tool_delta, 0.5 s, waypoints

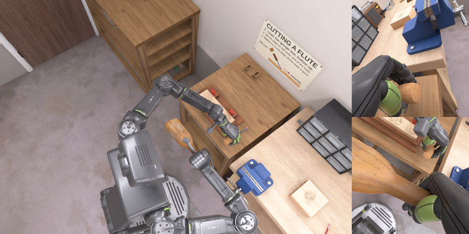R 67 1246 341, -38 92 -4, 74 34 58, 0, tips 13 51 118, 20 40 121, 5 35 117, -11 44 118, -27 45 107. L 263 1352 465, 3 98 -18, -86 12 50, 25, tips -14 -23 118, 22 -59 123, 6 -67 125, -10 -74 122, -25 -69 109. Base. Camera 2278, -2 91 42, 100 2 0

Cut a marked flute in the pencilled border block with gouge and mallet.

R501499498500503499500t506527484i497482488m499500500r500500500l501499500 L491488530501498500485t516468493i499514494m500510497r500506499l500503500 B500500500
